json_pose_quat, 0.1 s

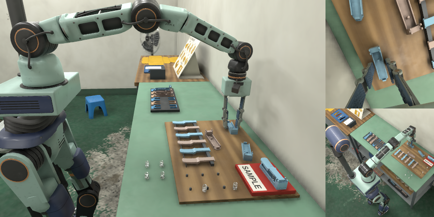R 712 27 35, 0 0 -100, -100 9 0, 35. Base. Camera 394 -793 435, 5 93 -38, 100 -5 0
{"arm": {"position": [0.712, 0.027, 0.035], "rotation": [0.001, -0.676, 0.737, -0.002], "gripper": 0.035}, "base": [0.000, 0.000, 0.000]}

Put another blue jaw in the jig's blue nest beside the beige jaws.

{"arm": {"gripper": 0.000}}
